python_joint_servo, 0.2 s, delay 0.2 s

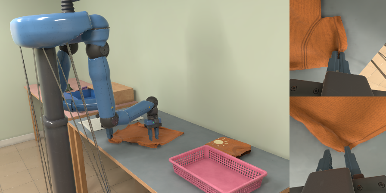R joints -12 -1 100 0 -99 -70, 421 -145 61, 0 0 -100, 99 -13 0, 30. L joints -33 -25 116 0 -91 -42, 246 110 36, 0 0 -100, -96 -27 0, 3. Torso joints 773. Base. Camera -482 -1525 759, 51 82 -25, 84 -54 -6
right.servo_j([-0.206, -0.022, 1.742, -0.002, -1.723, -1.230])
right.gripper.move(0.030)
left.servo_j([-0.570, -0.440, 2.019, -0.003, -1.582, -0.732])
left.gripper.move(0.003)
torso.move(0.773)
base.move(0.000, 0.000, 0.000)

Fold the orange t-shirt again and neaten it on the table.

right.servo_j([-0.208, -0.035, 1.729, -0.001, -1.697, -0.939])
left.gripper.move(0.006)
